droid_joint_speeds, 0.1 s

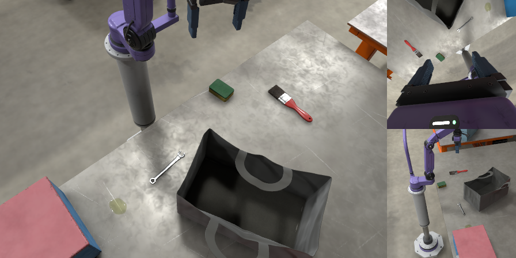R joints 7 -17 1 69 -3 110 -148, 409 24 592, 2 -4 -100, -39 -92 3, 94. Camera 774 -363 1045, -37 34 -86, 65 76 2

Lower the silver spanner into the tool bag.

[0.00, 0.00, 0.00, 0.00, 0.00, 0.00, 0.00, 0.00]
